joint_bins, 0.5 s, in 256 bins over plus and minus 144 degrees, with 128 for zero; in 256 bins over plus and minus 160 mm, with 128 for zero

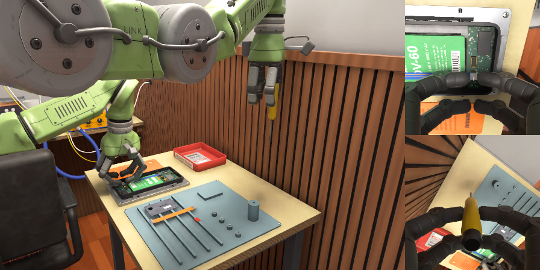R joints -12 36 37 46 104 165 -91, 627 -86 1061, 0 0 -100, -89 -46 0, 11, tips 19 -14 130, 18 13 131, -18 6 130, -18 -6 130. L joints -5 -15 27 95 119 140 121, 406 194 839, -3 11 -99, -99 13 4, 8, tips 19 13 131, 18 -12 130, -18 -9 129, -18 9 130. Torso joints 766. Base. Camera 116 -478 1218, 61 72 -34, 76 -65 0

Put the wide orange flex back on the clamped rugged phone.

128 128 128 128 128 128 128 0 128 128 128 128 128 128 128 128 128 128 128 128 126 126 132 129 123 134 125 19 128 127 128 128 128 128 128 128 129 128 128 128 128 128 128 128
